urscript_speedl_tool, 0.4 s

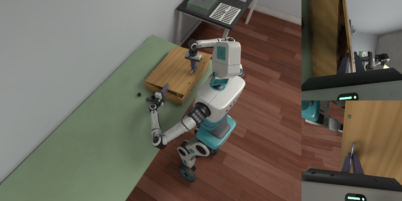R 371 1437 1344, 17 98 -11, -82 20 54, 10. L 141 1483 1200, 46 2 89, -20 -97 13, 19. Base. Camera 1621, 0 81 58, 100 0 0

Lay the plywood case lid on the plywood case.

speedl(in_tool([0.000, 0.000, 0.000, 0.00, 0.00, 0.00]), a=5) # right
rq_move(253) # right
speedl(in_tool([0.000, 0.000, 0.000, 0.00, 0.00, 0.00]), a=5) # left
rq_move(183) # left
set_base([0.000, 0.000, 0.000])
